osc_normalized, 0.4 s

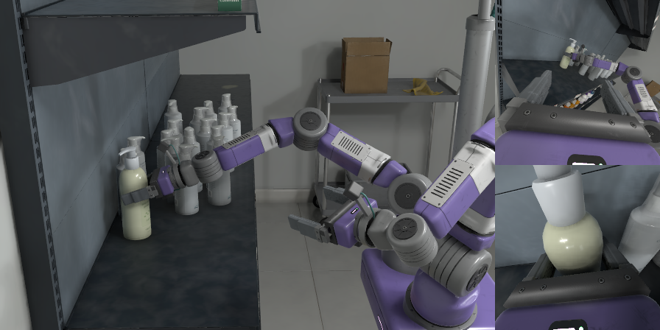R 777 -228 127, 95 3 -31, 3 -100 0, 78. L 332 213 280, 66 -75 -7, -71 -65 28, 94. Camera 460 1286 774, 0 -94 -35, -100 1 -1

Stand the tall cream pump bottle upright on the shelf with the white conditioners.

[-0.003, -0.001, 0.100, 0.000, 0.000, 0.000, -0.54, 0.000, 0.000, 0.000, 0.000, 0.000, 0.000, -1.00]
